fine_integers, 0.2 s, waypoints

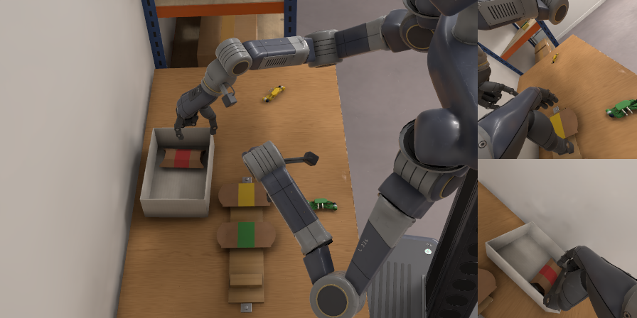R 605 -40 877, -2 3 -100, 94 34 -1, 44, tips 15 7 125, 15 87 126, 7 44 74, -10 41 66, -22 39 59. L 409 61 846, 0 0 -100, -26 96 0, 85, tips 15 3 125, 21 -96 125, 4 -96 125, -13 -96 122, -28 -98 106. Base. Camera 249 951 1993, 16 -63 -76, -98 -19 -5
60524,-3990,87694,-17889,-25352,-215,4391,1537,660,12464,1536,8711,12558,662,4390,7379,-1024,4058,6608,-2167,3879,5934,40877,6118,84626,4178,-31128,37,8464,1530,334,12460,2092,-9643,12515,398,-9618,12545,-1296,-9649,12190,-2824,-9769,10586,0,0,0

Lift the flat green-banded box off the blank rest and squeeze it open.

54703,-3618,87995,-14629,-26627,-503,2732,1538,1881,12466,1536,7602,12559,663,4373,7325,-1035,4047,6543,-2138,3874,5935,41767,7792,84676,3907,-31154,37,8479,1536,427,12469,2095,-9633,12589,407,-9577,12539,-1292,-9666,12188,-2815,-9795,10598,-3,-4,3
